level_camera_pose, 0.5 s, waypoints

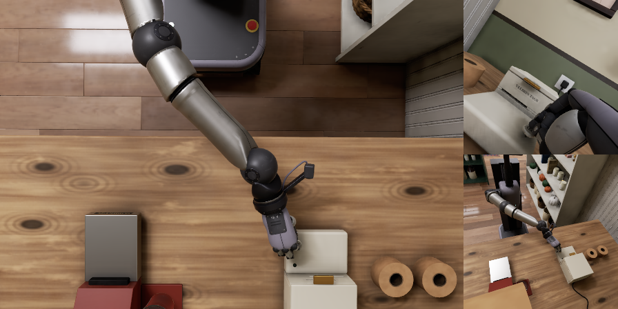R 140 881 -199, 38 79 -48, 4 -54 -84, 0, tips 18 37 67, 15 40 104, 5 37 62, -8 34 55. Camera 939, 1 100 -2, 100 -1 0
R535720200538579452504446416000t500500500i500500500m500500500r500500500

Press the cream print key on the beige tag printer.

R535723200t501500500i499501500
